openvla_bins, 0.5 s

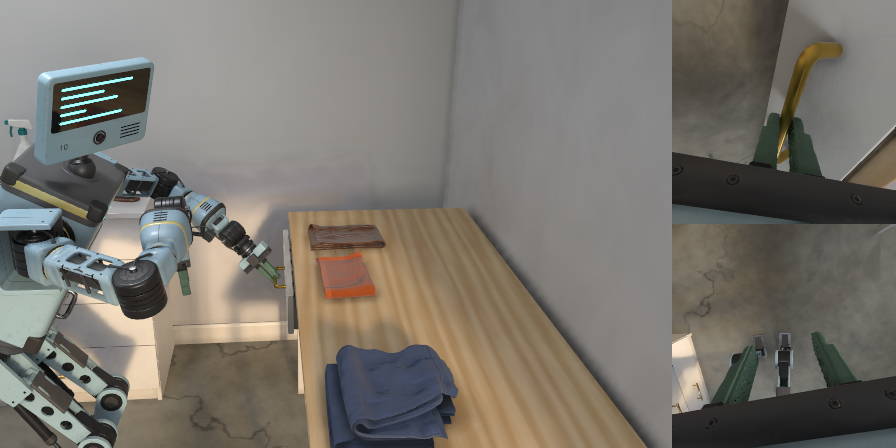R -389 155 1725, 8 91 42, 26 39 -89, 59. L -210 183 2289, 69 72 11, 73 -66 -19, 12. Base. Camera 1772, 1 -92 -38

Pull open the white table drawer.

128 128 128 128 128 128 136 82 128 123 128 128 128 0 128 128 128
